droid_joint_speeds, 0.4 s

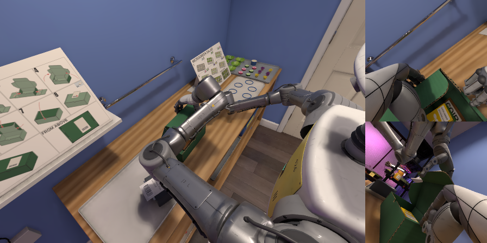R joints 21 64 -48 87 -8 48 61, 578 -264 83, 26 70 -67, 24 62 74, 0, tips 22 47 87, 19 49 133, 7 47 80, -11 43 72. L joints 76 7 -67 97 36 -105 93, 589 -181 194, 1 0 -100, -100 -2 -1, 88, tips 11 -1 134, 25 -106 135, 6 -105 135, -11 -103 131. Torso joints 661. Base. Camera 202 338 762, 46 -55 -69, -80 -60 -5

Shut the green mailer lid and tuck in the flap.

[0.00, 0.00, 0.00, 0.00, 0.00, 0.00, 0.00, 1.00, 0.000, 0.000, 0.000, 0.000, 0.000, 0.000, 0.000, 0.000, 0.000, 0.000, 0.000, 0.000, 0.03, 0.03, -0.07, 0.11, 0.20, 0.00, 0.17, 0.10, 0.000, 0.000, 0.000, -0.003, 0.000, 0.002, 0.000, -0.002, 0.000, 0.000, -0.005, 0.000, 0.000, 0.000, 0.000, 0.000]
